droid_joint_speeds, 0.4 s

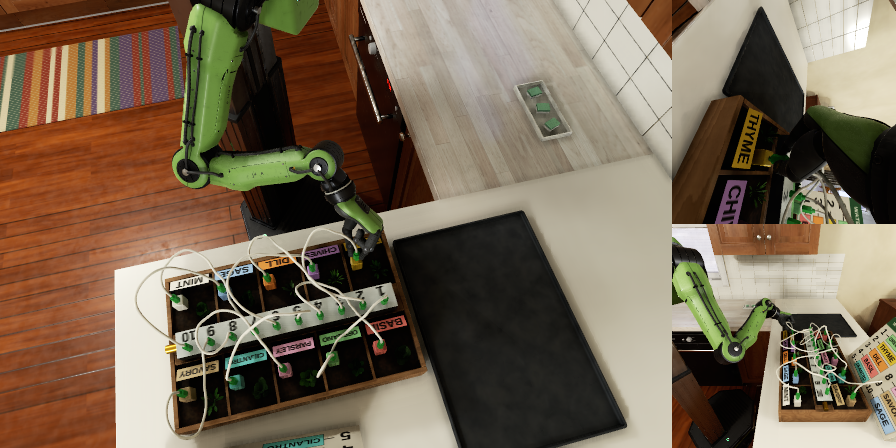R joints -11 36 126 -75 -5, 431 -374 1045, 10 -62 -78, 98 20 -4, 1, tips 16 34 124, 16 55 126, 7 45 63, -10 43 55. Torso joints 874. Base. Camera 563 -703 1934, -21 38 -90, 90 44 -2

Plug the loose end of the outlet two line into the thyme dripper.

[-0.02, 0.00, -0.05, 0.06, 0.00, 1.00, 0.001, 0.003, -0.002, 0.000, 0.000, 0.000, 0.000, 0.000, 0.000, 0.000, 0.000, 0.000, 0.000, 0.000, 0.000, 0.000]
